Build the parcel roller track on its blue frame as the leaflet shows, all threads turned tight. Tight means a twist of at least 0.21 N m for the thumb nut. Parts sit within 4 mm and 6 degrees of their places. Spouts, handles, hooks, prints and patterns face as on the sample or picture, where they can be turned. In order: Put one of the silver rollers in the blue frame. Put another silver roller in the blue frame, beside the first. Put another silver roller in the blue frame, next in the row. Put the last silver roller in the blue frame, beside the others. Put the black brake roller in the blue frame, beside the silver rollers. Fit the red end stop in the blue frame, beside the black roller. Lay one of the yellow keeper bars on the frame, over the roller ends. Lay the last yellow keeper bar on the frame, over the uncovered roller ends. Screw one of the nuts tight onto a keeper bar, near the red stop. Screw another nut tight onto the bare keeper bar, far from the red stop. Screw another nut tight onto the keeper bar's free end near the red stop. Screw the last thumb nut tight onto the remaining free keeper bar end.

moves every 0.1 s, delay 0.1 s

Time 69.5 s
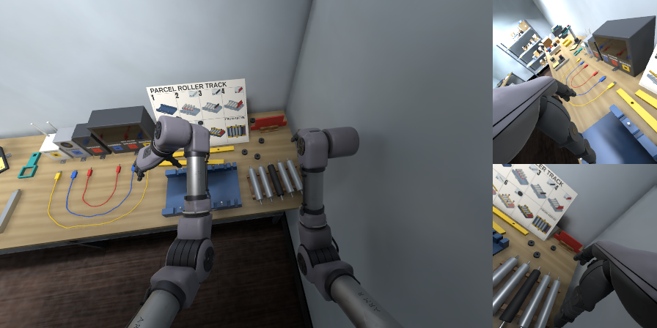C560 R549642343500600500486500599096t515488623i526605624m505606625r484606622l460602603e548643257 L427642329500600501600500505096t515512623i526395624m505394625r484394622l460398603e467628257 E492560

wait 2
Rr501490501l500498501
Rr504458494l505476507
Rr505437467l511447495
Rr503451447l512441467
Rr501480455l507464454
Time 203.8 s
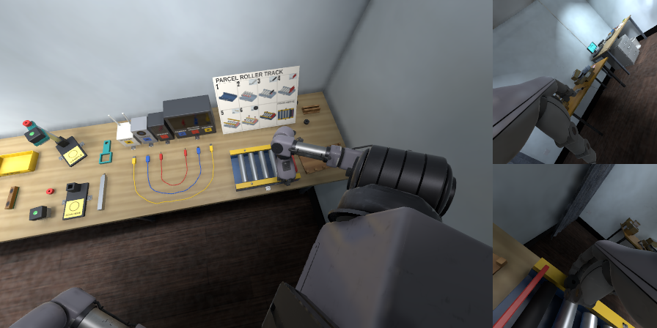C567 R548712319500600500515500401024t515524625i522563626m505563626r489540566l473538559e602632303 L380658163504589455536541584096t515512623i526395624m505394625r484394622l460398603e461645177 E440568

R500500500501545500500t501510498i500498499m500498498r500501498l500500499
R499500501501553500500t501514497i500497498m500496497r500500497l500500497
R499500500500556501500i500495498m500494497r500500497
R499500500500558501500i500494498r500500497l500500498
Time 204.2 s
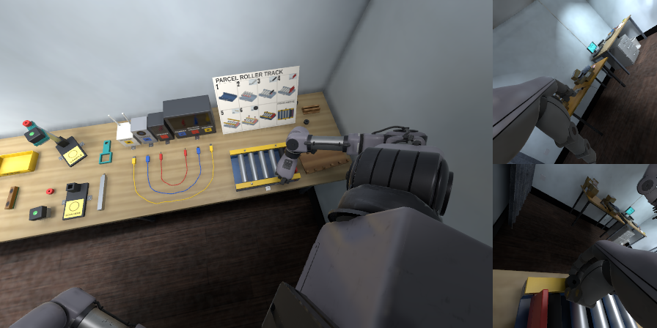C567 R548713318501600500447501415022t515527624i522563625m505565625r489540563l473538557e614615311 L380658163504589455536541584096t515512623i526395624m505394625r484394622l460398603e460645177 E440568

R499500500500556501500m500493498r500500497l500500498
R500500500500554501500r500500497l500500498
R500500500501548501500r500500497l500500498
R500500500501543501500
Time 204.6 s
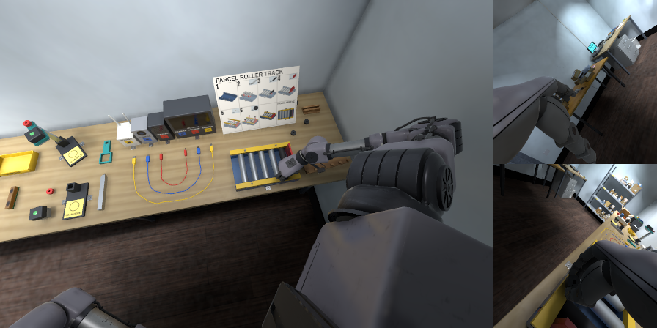C567 R548712318501600499406500467022t514527624i522563625m505565626r489540560l473538555e621606309 L380658163504589455536541584096t515512623i526395624m505394625r484394622l460398603e461645177 E440568

R500500500501541501500r500501497l500501498
R499500501501540500500
R499500500501541500500
R500500500501541500500r500501499l500501498
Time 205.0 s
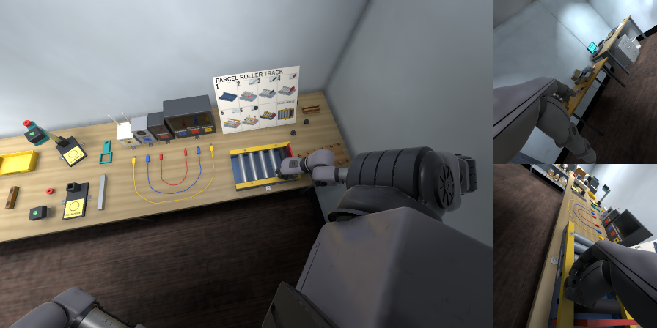C567 R547712319500600499403501525022t515527624i522563625m505564626r488541557l473539553e627613287 L380658163504589455536541584096t515512623i526395624m505394625r484394622l460398603e461645177 E440568

R500500501501541500500
R500501500501544500500
R500501500501546500500
R500500501501552500500
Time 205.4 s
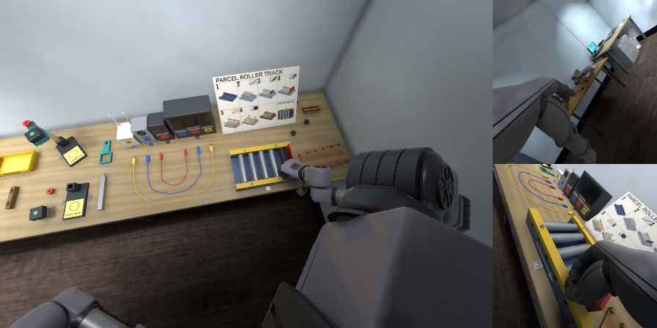C567 R547712319500600499435500576022t515527624i522563625m505565626r488542556l472539551e623621266 L380658163504589455536541584096t515512623i526395624m505394625r484394622l460398603e461645177 E440568

R500500501500556499500
R500500501500558499500
R500500501500559499500
R500500500500559499500
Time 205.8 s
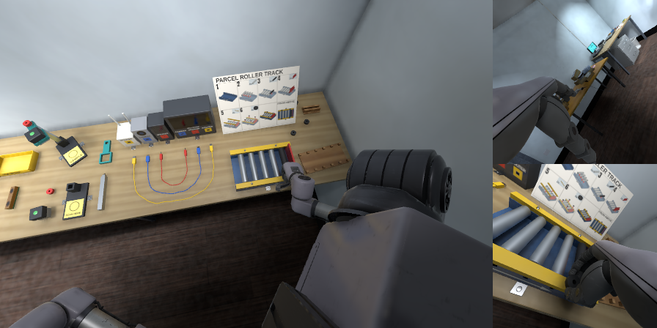C567 R547712319499600500508500600022t515527624i522563625m505565626r488542556l472539551e609633250 L380658163504589455536541584096t515512623i526395624m505394625r484394622l460398603e461645177 E440568

R501500500500559499500
R501500500500559499500
R500500499499556499500
R500500499499551499500
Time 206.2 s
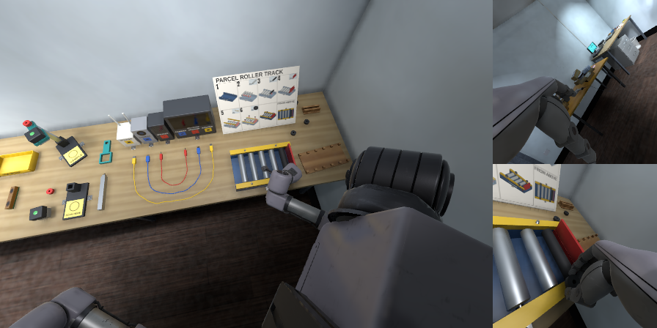C567 R548713320499600501580500560022t515527624i522563625m505565626r488542556l472539551e590645250 L380658163504589455536541584096t515512623i526395624m505394625r484394622l460398603e461645177 E440568

R500500499499539499500
R500500499499521499500
hold
R499500499499501500500
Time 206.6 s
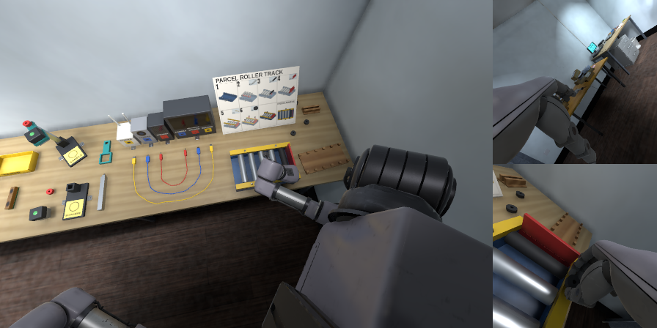C567 R548713320500600501598500519022t515527624i522563625m505565626r488542556l472539551e582649260 L380658163504589455536541584096t515512623i526395624m505394625r484394622l460398603e461645177 E440568

hold
hold
R499500499499497500500t501506498i500497499m500495498r500501500
R499500499499494500500t500501500i500499500m500499500r500501500
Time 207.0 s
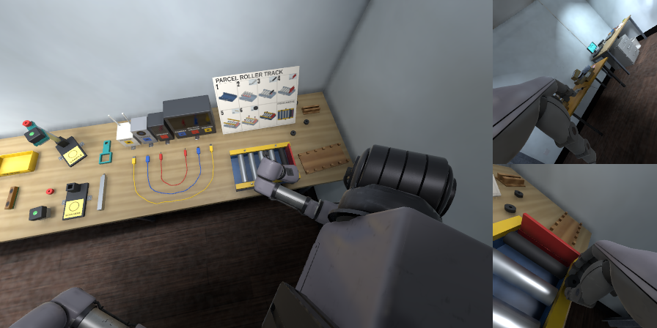C567 R548713320500600501598500519022t515527624i522563625m505565626r488542556l472539551e582650261 L380658163504589455536541584096t515512623i526395624m505394625r484394622l460398603e461645177 E440568

R499500499499491501500t500499500i500501500m500501500r500499500
R499500499500487501500r500499500
R499500500500478500500t499499500m500501500
R499501500500468500500t500499500i500501500m500501500
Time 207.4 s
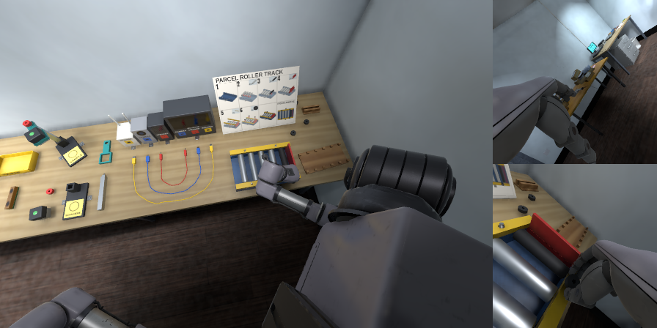C567 R548712320500600500594500534025t515526624i522565625m505566626r488542556l472539551e583649258 L380658163504589455536541584096t515512623i526395624m505394625r484394622l460398603e461645177 E440568

R500501500500457500500t500496500i500504500m500504500
R500500499500448501500
R500500499500442501500
R500499499501442501500t500501500i500502500m500502499r500499505l500499504
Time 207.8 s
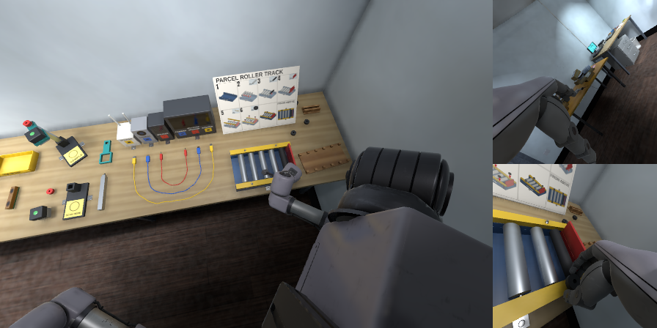C567 R547713319500600499555500584032t515522624i522569625m505570626r488542556l472539551e592643249 L380658163504589455536541584096t515512623i526395624m505394625r484394622l460398603e461645177 E440568

R500500500501441501500t500501500m500501499l501498505
R500500499500441501500r500499506l501498505
R501500499500442501500r500499505l500499504
R501499499500443501500r500500504l500500503
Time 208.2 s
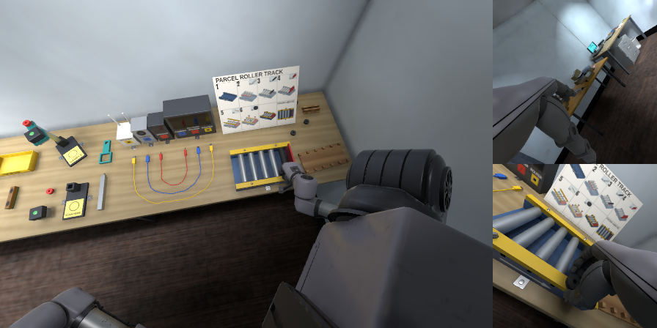C567 R547713319501600500474500597033t515523624i523571625m505571625r489540562l473537556e611631251 L380658163504589455536541584096t515512623i526395624m505394625r484394622l460398603e460645177 E440568

R501499499500448501500r500500503
R500499500500455501500l500500501
R500499500499459501500m500499500l500500501
R500500501499459500500
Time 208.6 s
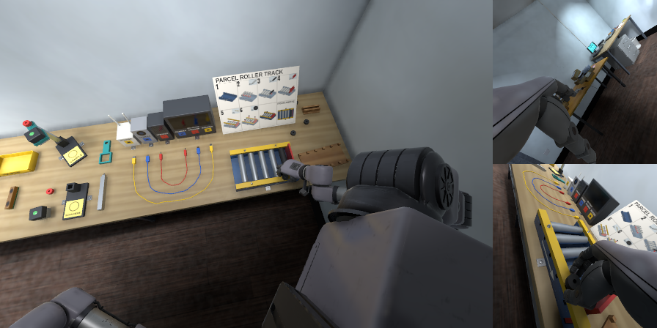C567 R547713318500600501417500556033t515523624i523571625m505571625r489540566l473537559e624620268 L380658163504589455536541584096t515512623i526395624m505394625r484394622l460398603e460645177 E440568

R501500501500460500500
R500500500500460500500
R501500499499459500500
R500499500499458500500
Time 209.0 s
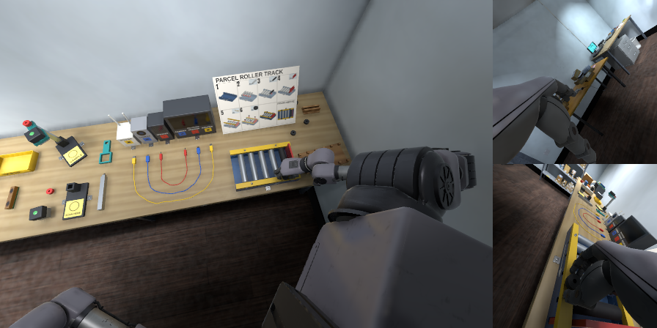C567 R548713318500600501400500501032t515523624i523571625m505570625r489540566l473537559e626612289 L380658163504589455536541584096t515512623i526395624m505394625r484394622l460398603e460645177 E440568

R501499500499455499500
R500499500499449499500
R500498500499443500500
R500498500499441500500
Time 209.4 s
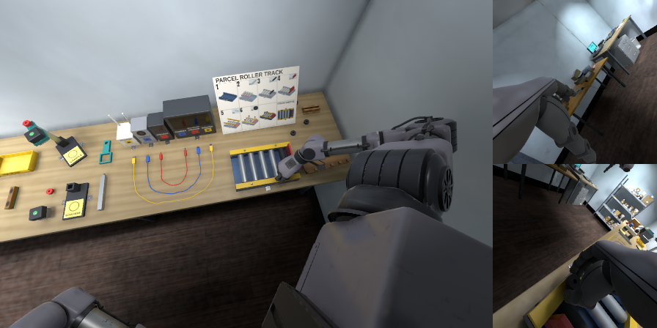C567 R548713318500600501421501438032t515523624i523571625m505570625r489540566l473537559e620607310 L380658163504589455536541584096t515512623i526395624m505394625r484394622l460398603e461645177 E440568

R501500500499441499500
R501501501499440499500
R500500502499444498500
R500499502500451498500
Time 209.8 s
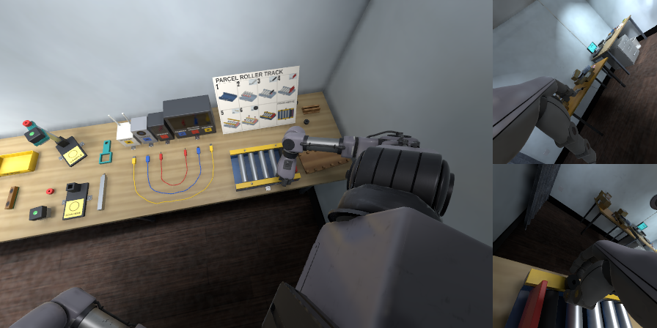C567 R548713319498600500494500400032t515523624i523571625m505570625r489540566l473537559e609623308 L380658163504589455536541584096t515512623i526395624m505394625r484394622l460398603e461645177 E440568

R500499501500465498500
R501500500500483498500
R501500501501495498500
hold
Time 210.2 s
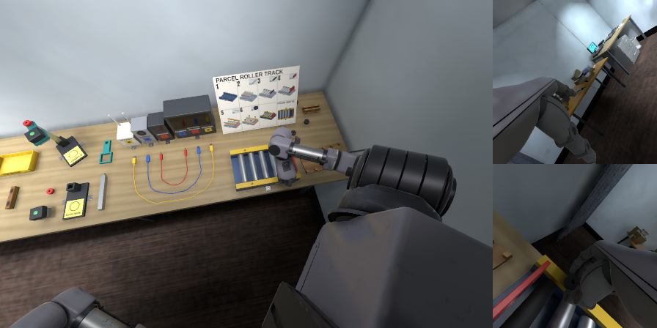C567 R548713319499600499534500406032t515523624i523571625m505570625r489540566l473537559e598636299 L380658163504589455536541584096t515512623i526395624m505394625r484394622l460398603e461645177 E440568

hold
R500500500500503500500t500503500i500496500m500497500
R501500500500505500500t500505500i499495500m500495500
R501500500500508500500i499495500
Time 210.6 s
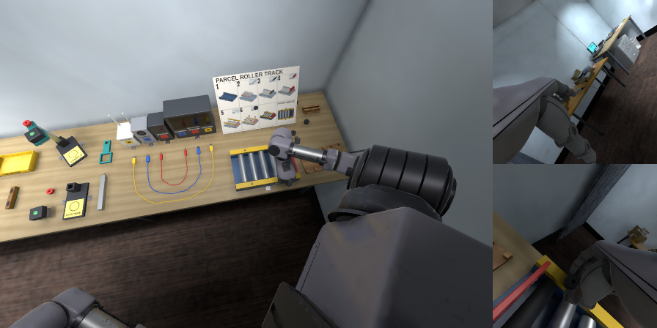C567 R548713319499600500532500405029t515525624i522569625m505569625r489540566l473537559e598636299 L380658163504589455536541584096t515512623i526395624m505394625r484394622l460398603e461645177 E440568

R500500500500512500500t500499500i499495500m500495500
R500500499500522500500i499494500m500495500
R501500499500532500500t500502500i500499500m500499500
R500500500500544500500t501508499i500498499m500499499r500500499l500500499
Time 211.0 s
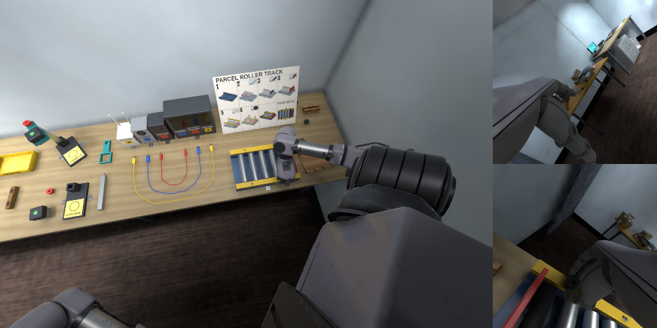C567 R548713319500600500509500400025t515524624i522563626m505564626r489540566l473537559e602632303 L380658163504589455536541584096t515512623i526395624m505394625r484394622l460398603e461645177 E440568

R499500501500553500500t501512497i500497498m500497498r500500497l500500498
R499500500500558501500t501512497i500495498m500494497l500500497
R499500500500558501500r500500497
R499500500500556501500i499494499m500493498r500500497l500500498
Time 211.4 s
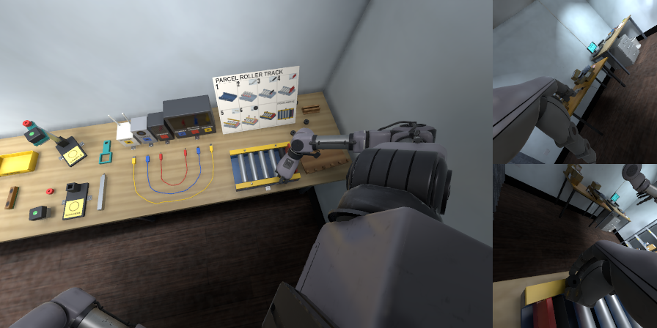C567 R548713318501600500439501421022t515527624i522564625m505565625r489540563l473537557e614615311 L380658163504589455536541584096t515512623i526395624m505394625r484394622l460398603e460645177 E440568

R499500500501553501500l500500498
R500500501501548501500r500500497l500500498
R500500501501543501500
R500500501501541500500r500501497l500501498
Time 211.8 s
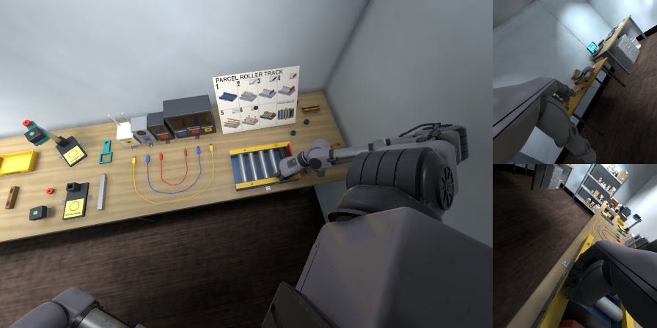C567 R548713318500600499402500481022t515528624i522564626m505565625r489540560l473537555e623607305 L380658163504589455536541584096t515512623i526395624m505394625r484394622l460398603e461645177 E440568

R500500501501541500500
R500500501501540500500
R500500500501540500500r500501499l500501498
R500500501501542500500
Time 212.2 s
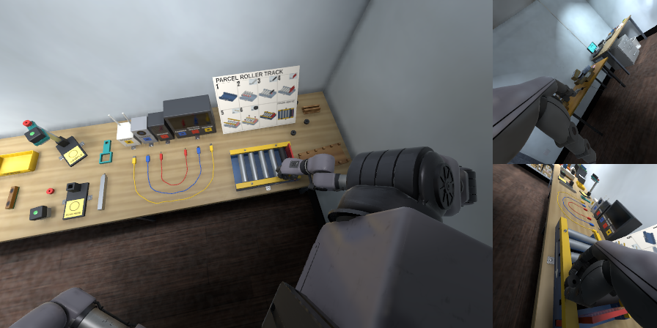C567 R547713319500600499408500538022t515527624i522564626m505565625r488541557l473538553e627615281 L380658163504589455536541584096t515512623i526395624m505394625r484394622l460398603e461645177 E440568

R500500501501544500500
R500500501501546500500r500501499l500501499
R500500501501552500500
R500500501501557499500
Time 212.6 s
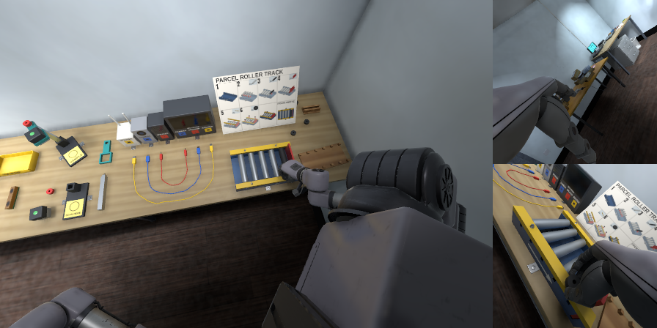C567 R547713319499600499450500586022t515527624i522564626m505565625r488543556l472540551e621623262 L380658163504589455536541584096t515512623i526395624m505394625r484394622l460398603e461645177 E440568

R500500501500557499500
R501500501500557500500
R501500501500558500500
R501500500500558499500
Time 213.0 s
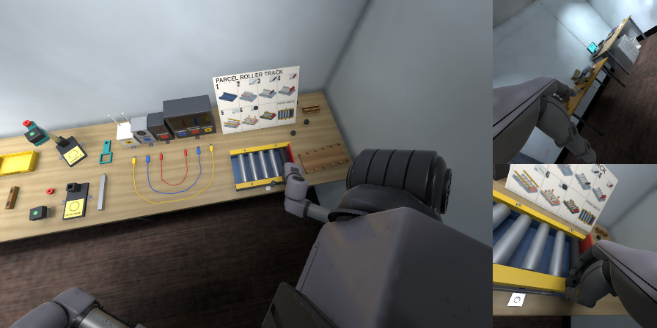C567 R547713319499600500530500595022t515527624i522564626m505565625r488543556l472540551e604636248 L380658163504589455536541584096t515512623i526395624m505394625r484394622l460398603e461645177 E440568

R501499500499557499500
R501499500499555499500
R501500500499551499500
R500499499499539499500
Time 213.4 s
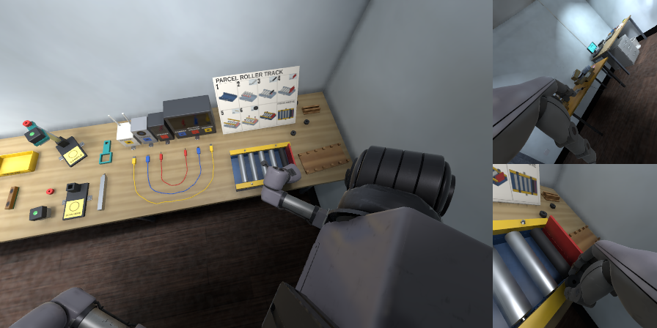C567 R548713320499600501590500545022t515527624i522564626m505565626r488543556l472540551e587647253 L380658163504589455536541584096t515512623i526395624m505394625r484394622l460398603e461645177 E440568

R500499499499521499500
hold
R500499499499501500500
hold
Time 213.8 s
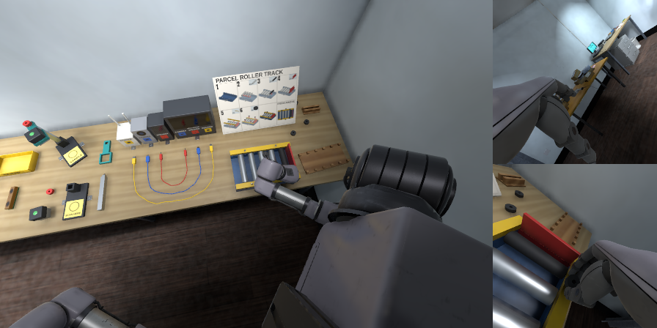C567 R548713320500600501598499519022t515527624i522564626m505565626r488543556l472540551e582650261 L380658163504589455536541584096t515512623i526395624m505394625r484394622l460398603e461645177 E440568

hold
R500500499500500500500
Rt499510498
hold
hold
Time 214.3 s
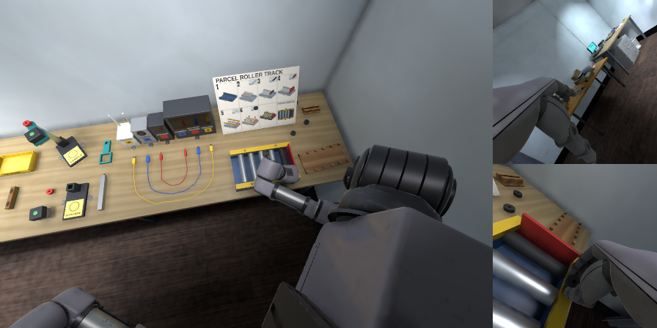C567 R548713320501600501598499517022t515527624i522564626m505565626r488543556l472540551e581650261 L380658163504589455536541584096t515512623i526395624m505394625r484394622l460398603e461645177 E440568

R500500499499496501500t499507498i500496498m500495498
R500499499499493501500t500502500i500499500m500499500
R500499499499491501500t500499500i500501500m500501500
R499500500499487500500
R499500500500477500500t500499500m500501500
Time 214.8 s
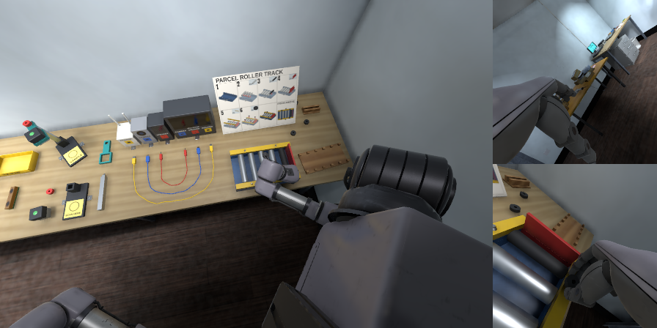C567 R548713319500600500597500525024t515526625i522565626m505566626r488543556l472540551e582649259 L380658163504589455536541584096t515512623i526395624m505394625r484394622l460398603e461645177 E440568

R499500500500467500500t500499500i500501500m500501500
R500501499500456501500t500496500i500503500m500504500
R500501500500447501500t500496500i500505500
R500500499501442501500i500503500m500503500
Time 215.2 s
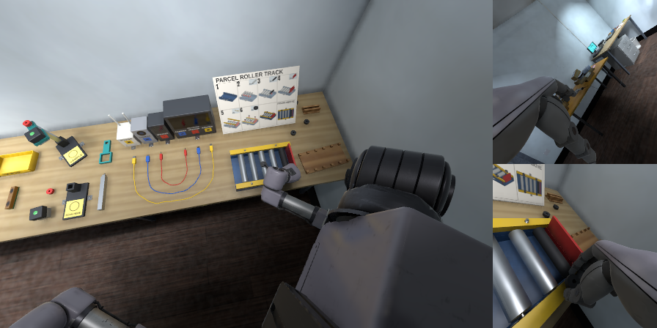C567 R547713320500600500577500564028t515524625i522567626m505568626r488543556l472540551e588646252 L380658163504589455536541584096t515512623i526395624m505394625r484394622l460398603e461645177 E440568

R500499500501441501500t500500499i500503500r500498504l500499504
R500499499500440501500t500501500r500499505l501498505
R500499500500442501500r500499505l501498506
R500500499500442501500r500499506l500499505
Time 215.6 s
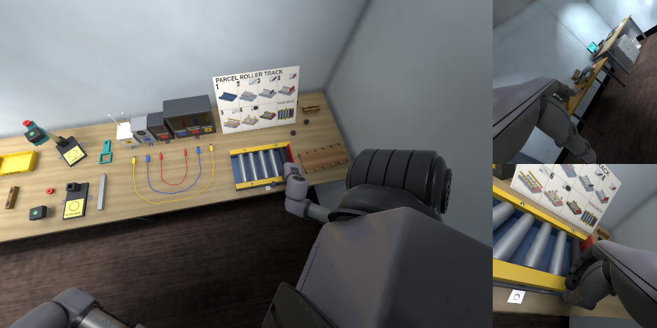C567 R547713319501600500505500600034t515522624i523571626m505571626r488541559l473539554e607634249 L380658163504589455536541584096t515512623i526395624m505394625r484394622l460398603e460645177 E440568

R500499499500442501500i500499499m500500499
R500499499500448501500r500499503l500500502
R500499500500453501500
R500499500500458501500r500500501
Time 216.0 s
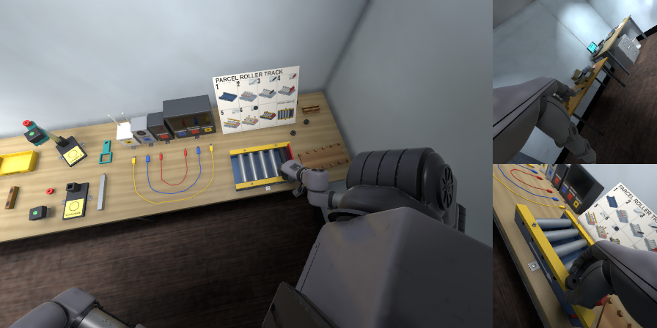C567 R547713319501600500427501568033t515523624i523570625m505571625r489540565l473538559e624620268 L380658163504589455536541584096t515512623i526395624m505394625r484394622l460398603e460645177 E440568

R500499500499458501500
R501499500499459501500
R500499500500459500500
R501500500500460500500
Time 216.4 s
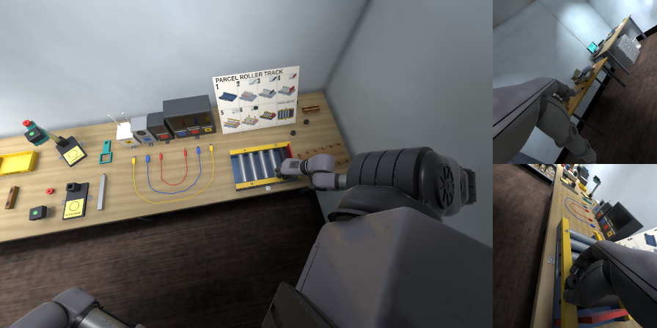C567 R548713319500600500403500522033t515523625i523570625m505571625r489540566l473537559e627614284 L380658163504589455536541584096t515512623i526395624m505394625r484394622l460398603e460645177 E440568

R500500500499458500500
R501499501499454499500
R500498500499448500500
R500498499499443500500
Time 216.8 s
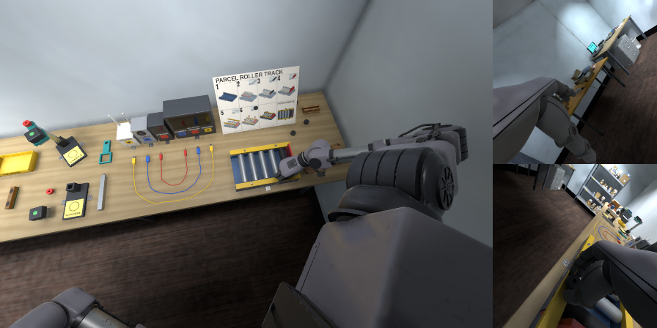C567 R548713319500600501407501464033t515523625i523570625m505571625r489540566l473537559e622607307 L380658163504589455536541584096t515512623i526395624m505394625r484394622l460398603e460645177 E440568

R500499500499442500500
R500500501499442499500
R500500501499441499500
R500500501500444498500
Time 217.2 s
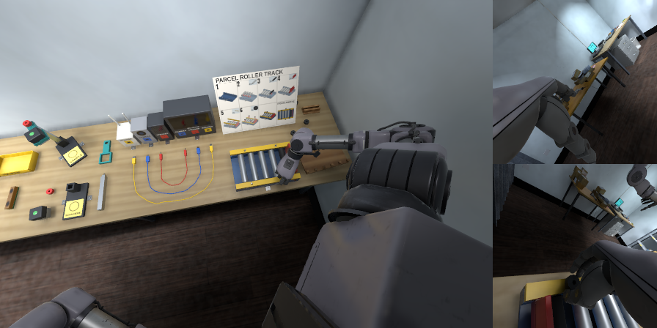C567 R548713318499600501463500407033t515523625i523570625m505571625r489540566l473537559e612618310 L380658163504589455536541584096t515512623i526395624m505394625r484394622l460398603e461645177 E440568

R501500502500451498500
R500499501500464498500
R500499501500483498500
R501500501501495498500
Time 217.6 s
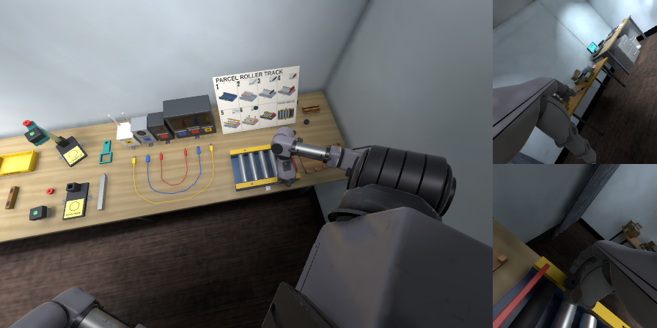C567 R548713319498600499531500405033t515523625i523570625m505571625r489540566l473537559e599635300 L380658163504589455536541584096t515512623i526395624m505394625r484394622l460398603e461645177 E440568

hold
hold
hold
R500500500500503500500t500504500i500498501m500497501
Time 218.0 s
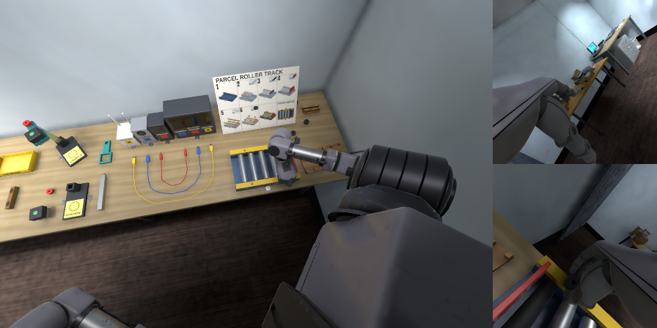C567 R548713319500600500535500406033t515523625i523570625m505571625r489540566l473537559e598637298 L380658163504589455536541584096t515512623i526395624m505394625r484394622l460398603e461645177 E440568

R500500500500505500500t500505500i500497501m500496501
R501500501500508500500t500505500i500496500m500495500
R500500500500512500500t500501500i499494500m500494500
R500500499500522500500i499494500m500494500
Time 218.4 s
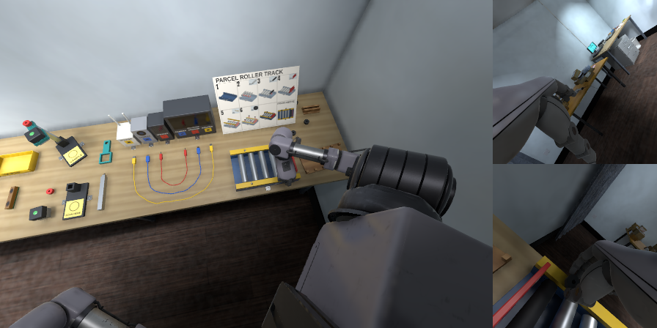C567 R548713319500600500526500404025t515526625i522567625m505566626r489540566l473537559e600634301 L380658163504589455536541584096t515512623i526395624m505394625r484394622l460398603e461645177 E440568

R500500499500532500500t500499500i500497500m500499500
R500500500500544500500t501513497i500496499m500496498r500500499l500500499
R500500500500553501500t502525493i499492497m500491496r500500497l500500498
R500500500500558501500t503531488i499488495m500486493l500500497
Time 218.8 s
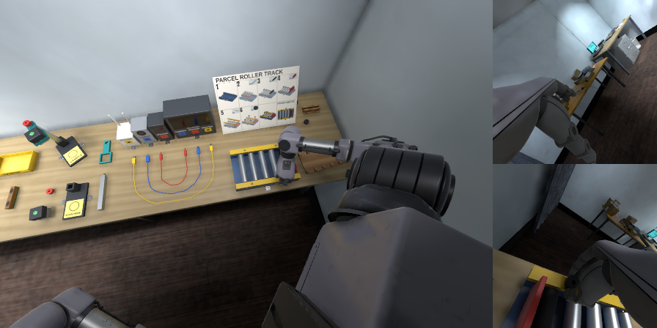C567 R548713319501600500485501401024t515526625i522564626m505565626r489540566l473537559e607625307 L380658163504589455536541584096t515512623i526395624m505394625r484394622l460398603e461645177 E440568

R499500500500558501500t504529489i499487495r500500497
R499499500500554501500t504529489i499486495m500484493r500500497l500500498
R499500500501553501500l500500498
R499500500501548501500r500500497l500500498
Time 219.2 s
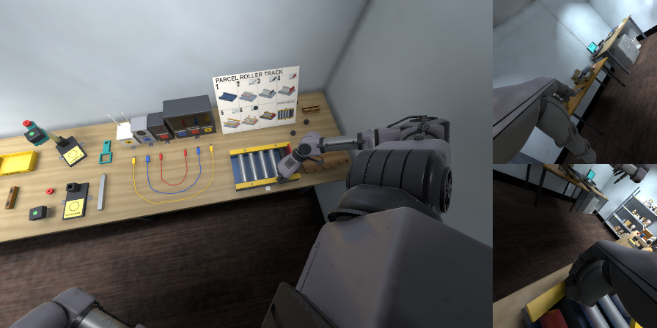C567 R548713319501600500418501442021t515529624i522564625m505565625r489540562l473537556e619608311 L380658163504589455536541584096t515512623i526395624m505394625r484394622l460398603e460645177 E440568

R499499500501545501500
R499500501501541500500i499485495r500501497l500501498
R499500501501540500500
R499499501501539501500
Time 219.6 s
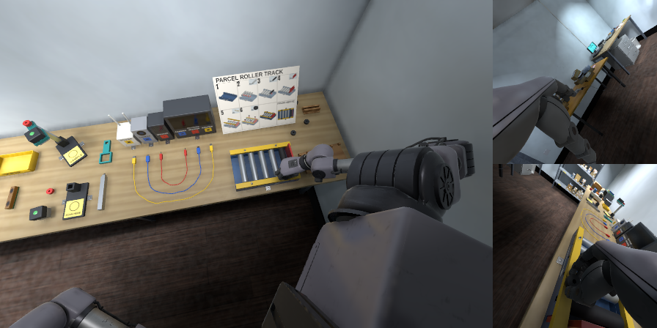C567 R548713319501600499400501504021t515529624i522564625m505565626r488541558l473538554e626611293 L380658163504589455536541584096t515512623i526395624m505394625r484394622l460398603e461645177 E440568

R499499501501541501500r500501499l500501498
R499499501501541500500
R499499501501544500500
R499499501501547500500r500501499l500501499
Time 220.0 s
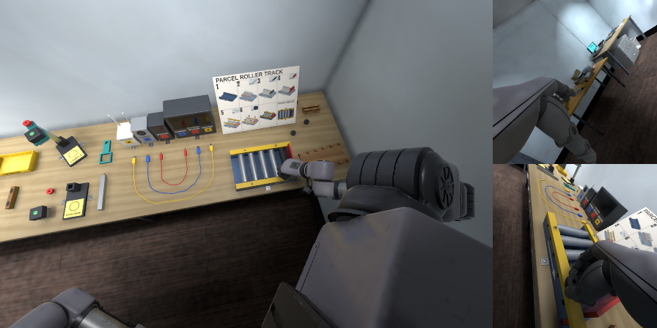C567 R547713319500600499418500557021t515529624i522564625m505565626r488542557l472539551e625619271 L380658163504589455536541584096t515512623i526395624m505394625r484394622l460398603e461645177 E440568

R499499502501552500500
R500499502501556500500
R500499502500558500500
R500499502500558500500
